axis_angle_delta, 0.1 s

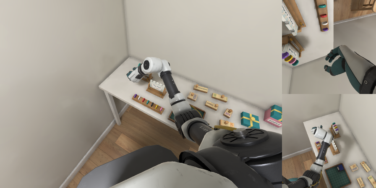R 619 -201 197, 94 4 -34, -31 53 -79, 16, tips 15 31 124, 24 62 125, 6 62 125, -10 40 66, -22 39 59. Head -22 54. Camera 61 -31 756, 55 -22 -81, -37 -93 0

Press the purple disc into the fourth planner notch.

position: -1.0 -0.9 -2.5; rotation: 0.58 0.37 -0.72 23.5; gripper: 1.6; thumb: 0.0 0.0 0.0; index: 0.0 0.0 0.0; middle: 0.0 0.0 0.0; little: 0.1 0.0 0.1
